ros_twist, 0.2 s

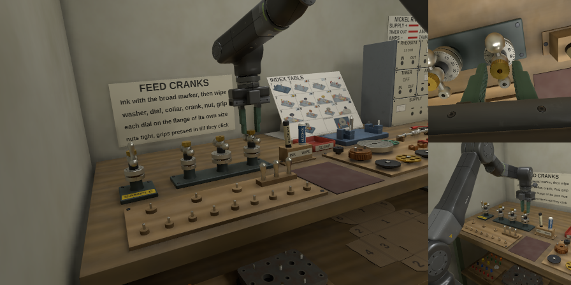R 716 54 981, 0 0 -100, -11 -99 0, 31. Camera 19 415 1129, 92 -32 -22, -35 -93 -8

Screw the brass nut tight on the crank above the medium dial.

twist: {linear: {x: -0.001, y: -0.003, z: 0.004}, angular: {x: 0.01, y: 0.01, z: 2.11}}
gripper: {position: 0.031}
